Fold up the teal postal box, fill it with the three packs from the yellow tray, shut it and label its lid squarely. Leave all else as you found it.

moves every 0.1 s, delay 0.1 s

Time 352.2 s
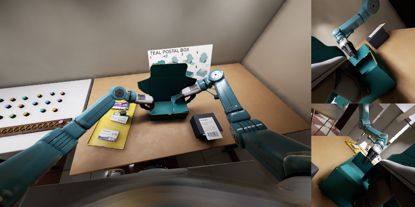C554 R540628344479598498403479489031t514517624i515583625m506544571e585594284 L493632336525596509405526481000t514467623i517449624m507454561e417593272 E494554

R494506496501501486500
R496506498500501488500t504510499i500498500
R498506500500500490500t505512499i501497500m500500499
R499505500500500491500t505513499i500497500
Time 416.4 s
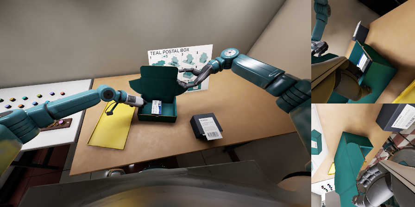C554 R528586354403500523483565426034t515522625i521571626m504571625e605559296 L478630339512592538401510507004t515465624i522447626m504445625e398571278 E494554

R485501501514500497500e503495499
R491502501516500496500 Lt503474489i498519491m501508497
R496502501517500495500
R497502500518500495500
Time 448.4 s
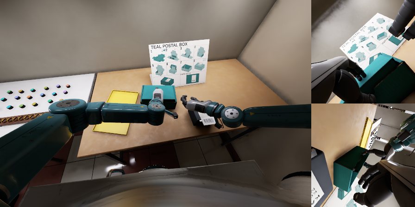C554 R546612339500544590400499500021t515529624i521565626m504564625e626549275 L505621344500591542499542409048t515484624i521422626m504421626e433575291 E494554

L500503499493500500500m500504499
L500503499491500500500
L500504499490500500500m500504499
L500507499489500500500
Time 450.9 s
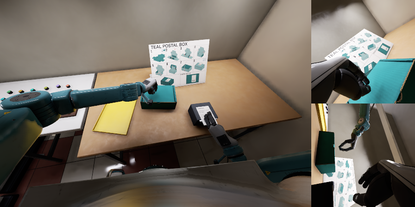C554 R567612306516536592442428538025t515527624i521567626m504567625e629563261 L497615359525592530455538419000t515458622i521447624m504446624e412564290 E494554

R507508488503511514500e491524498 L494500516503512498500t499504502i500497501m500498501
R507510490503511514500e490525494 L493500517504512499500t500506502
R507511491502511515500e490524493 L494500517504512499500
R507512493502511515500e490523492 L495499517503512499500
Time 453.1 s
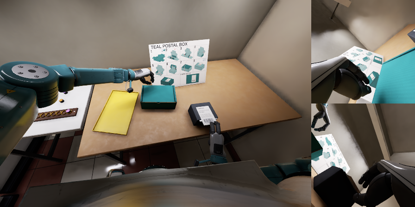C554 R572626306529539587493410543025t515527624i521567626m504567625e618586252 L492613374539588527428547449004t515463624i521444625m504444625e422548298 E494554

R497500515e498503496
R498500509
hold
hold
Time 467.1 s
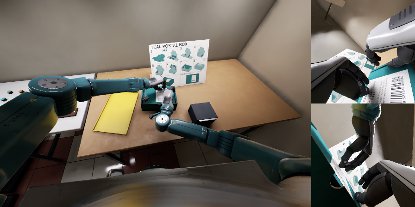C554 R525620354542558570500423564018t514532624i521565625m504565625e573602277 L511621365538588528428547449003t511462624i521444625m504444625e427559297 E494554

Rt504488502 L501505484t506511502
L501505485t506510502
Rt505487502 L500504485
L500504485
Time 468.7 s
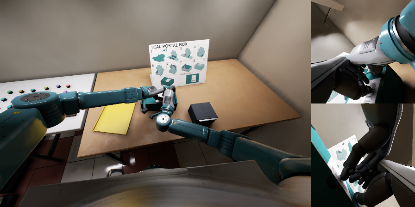C554 R526620354541558570499423564021t516529624i521565625m504565625e574602276 L511621350539588527428547448005t516463624i521443625m504443625e416566291 E494554

R499484499498501500500t505469500i499516500m500513500 L501483499t499521501i501485499m500488500
R505475495t503470499i500516500 L494473495t500524500i501479499m500484500
R515472488t501479498i500513500 L485470488t500513499i500476498m500485500
R526474481t497503500i500504500 L475473482t500503499i499484499
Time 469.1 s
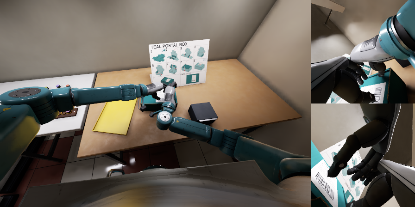C554 R528611351541560569500424565066t520498624i521582625m504577625e578601276 L508612347539588527428547449047t515487625i522422624m504428625e410560290 E494554

R533477477500501499500t495515501i500497500e534493492 L468478478i499498501
R536480476t496517501i500494500e537491490 L465480476i499505502m500498500
R536481476t498511500e537489487 L464480475i500506502
R532482479e532489487 L468483478i500504500
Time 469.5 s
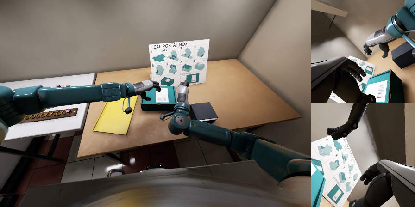C554 R543601342542559569500424565050t515513625i521578625m504578625e593598271 L494603337538588528428547449048t515485625i521420626m504423625e394554282 E494554

R525485482e526490489 L474487482
R516492489t500501500 L484492489
R507497496
hold
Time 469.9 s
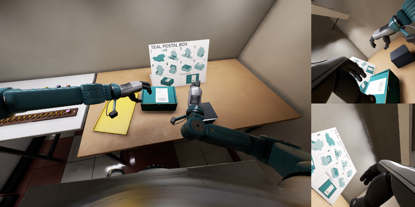C554 R550597336542559569500424565048t515515625i521578625m504578625e601595268 L486599332539588527428547449047t515485625i521423625m504422625e387549277 E494554

L500501500
hold
hold
hold
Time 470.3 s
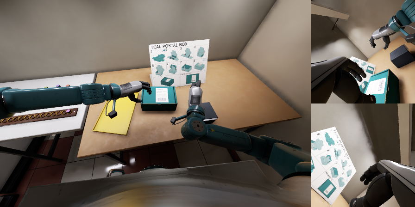C554 R550597337542559569500424565048t515515625i521578625m504578625e601595268 L486599332538588527428547449047t515485625i521423625m504422625e387549277 E494554

hold
hold
hold
hold
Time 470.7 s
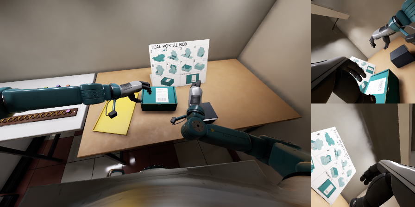C554 R550597337542559569500424565048t515515625i521578625m504578625e601595268 L486599332538588527428547449047t515485625i521423625m504422625e387549277 E494554

done
